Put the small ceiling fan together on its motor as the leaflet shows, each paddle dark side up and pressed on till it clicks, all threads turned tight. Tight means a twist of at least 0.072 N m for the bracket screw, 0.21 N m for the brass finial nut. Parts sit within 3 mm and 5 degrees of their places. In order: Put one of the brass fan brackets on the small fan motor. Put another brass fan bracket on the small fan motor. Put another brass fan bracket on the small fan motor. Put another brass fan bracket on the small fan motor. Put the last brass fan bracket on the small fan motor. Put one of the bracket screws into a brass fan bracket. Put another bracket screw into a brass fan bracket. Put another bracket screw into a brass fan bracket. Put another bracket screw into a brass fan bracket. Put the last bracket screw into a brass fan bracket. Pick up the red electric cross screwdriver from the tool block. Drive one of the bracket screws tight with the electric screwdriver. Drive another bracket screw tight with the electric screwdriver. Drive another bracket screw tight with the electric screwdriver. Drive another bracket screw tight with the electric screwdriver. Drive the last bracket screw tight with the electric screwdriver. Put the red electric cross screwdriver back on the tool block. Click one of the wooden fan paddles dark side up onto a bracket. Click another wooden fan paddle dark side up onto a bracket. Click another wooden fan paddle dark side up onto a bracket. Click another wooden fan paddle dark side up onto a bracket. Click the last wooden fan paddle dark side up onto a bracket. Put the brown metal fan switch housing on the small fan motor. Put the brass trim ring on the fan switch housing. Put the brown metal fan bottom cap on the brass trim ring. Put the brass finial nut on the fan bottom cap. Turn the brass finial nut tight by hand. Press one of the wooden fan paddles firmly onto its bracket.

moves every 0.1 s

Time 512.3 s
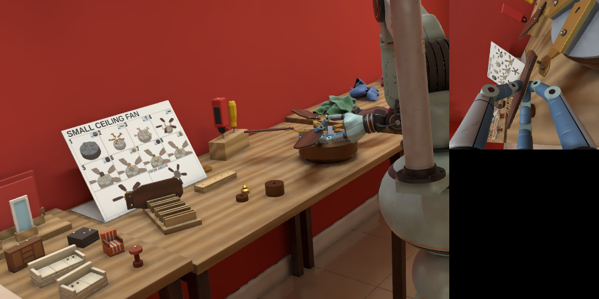C516 R563617669410521537513596477000t500490646i505504646m497506644e612518632

R501502499495502502500
R500502499495502503500
R500502499496501502500
R501503499
R501504500
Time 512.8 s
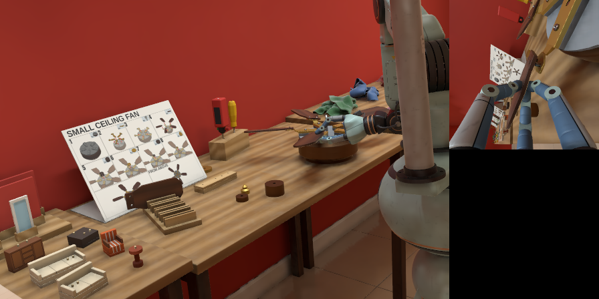C516 R564619669410522538510595470000t500490646i505504646m497506644e613519632

R501504500
R501504499
R501504499
R500503500
hold
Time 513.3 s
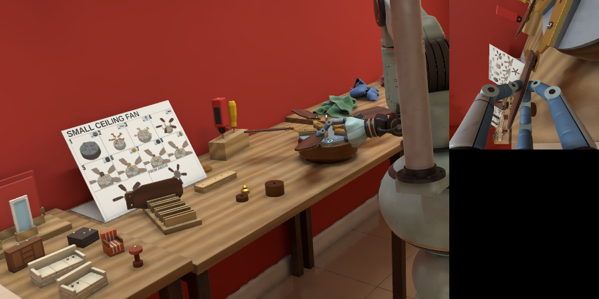C516 R564621669410521538510595470000t500490646i506504646m497506644e613521633

hold
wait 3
R500502500
R501503500
R501504500
R501505499
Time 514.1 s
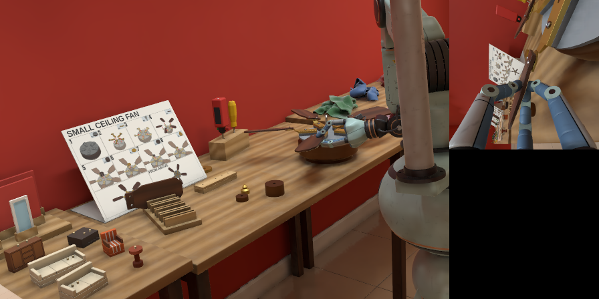C516 R564621669410521538510595470000t500489646i506503646m497505644e613522633

R501506500
R501507500
R501508500m535477457
R501508500
hold
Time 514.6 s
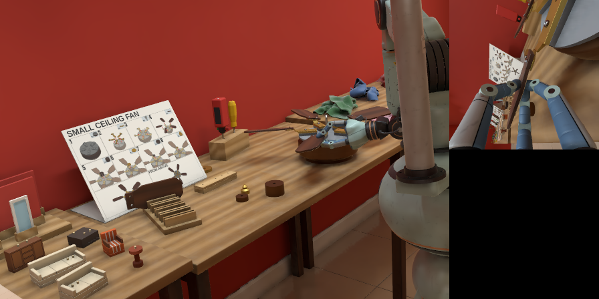C516 R564622668410520538509595471000t500487647i506501645m497503644e614523633

Rt500539470
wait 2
R500504501
R499502501
R499499501
R498497501
